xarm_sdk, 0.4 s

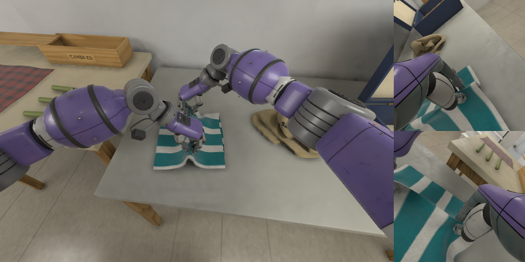R 599 20 75, 0 -1 -100, 0 100 -1, 3, tips 15 42 122, 18 60 125, 4 59 125, -12 54 122. L 442 21 77, 0 0 -100, 0 100 0, 3, tips 16 -41 123, 21 -59 126, 3 -59 125, -13 -53 122. Base. Head 0 52. Camera 172 0 510, 61 0 -79, 0 -100 0
right.set_servo_cartesian([598.9, 20.5, 75.4, -179.6, 0.0, -179.7])
right.set_gripper_position(27)
right.move_thumb(15.1, 41.6, 122.1)
right.move_index(18.3, 60.3, 125.4)
right.move_middle(3.9, 59.0, 125.0)
right.move_ring(-12.2, 54.2, 121.7)
left.set_servo_cartesian([442.0, 21.0, 77.0, 179.8, 0.2, 179.9])
left.set_gripper_position(25)
left.move_thumb(16.1, -41.2, 122.7)
left.move_index(21.5, -58.9, 125.7)
left.move_middle(3.5, -59.2, 125.5)
left.move_ring(-12.8, -53.4, 122.4)
base.move(0.0, 0.0, 0.0)
head.move(0.0, 52.1)

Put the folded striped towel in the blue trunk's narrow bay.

right.set_servo_cartesian([599.9, 20.4, 83.5, -179.8, 0.0, -179.9])
right.set_gripper_position(0)
right.move_thumb(18.6, 67.3, 108.9)
right.move_index(20.2, 39.3, 117.4)
right.move_middle(4.3, 48.8, 120.3)
right.move_ring(-12.2, 53.5, 121.7)
left.set_servo_cartesian([442.0, 20.4, 82.5, 179.9, 0.0, 179.9])
left.set_gripper_position(0)
left.move_thumb(19.2, -68.9, 108.6)
left.move_index(19.8, -38.0, 116.7)
left.move_middle(4.4, -47.7, 120.3)
left.move_ring(-12.6, -52.2, 122.0)
head.move(0.0, 52.0)
